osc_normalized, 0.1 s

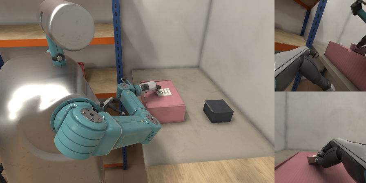R 554 156 142, 72 38 -58, 68 -57 47, 0, tips 16 41 123, 21 49 125, 4 53 125. L 379 228 28, 84 -37 -41, -46 -88 -14, 96, tips 16 12 123, 21 -104 125, 4 -107 125. Base. Camera 39 -568 664, 41 75 -52, 88 -48 0

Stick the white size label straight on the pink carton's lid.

[0.000, 0.000, 0.000, 0.000, 0.000, 0.000, 1.00, 0.000, 0.000, 0.000, -0.002, -0.009, -0.006, -0.001, -0.007, -0.006, 0.000, 0.000, 0.000, 0.000, 0.000, 0.000, -1.00, 0.000, 0.000, 0.000, 0.000, 0.000, 0.000, 0.000, 0.000, 0.000, 0.000, 0.000, 0.000]
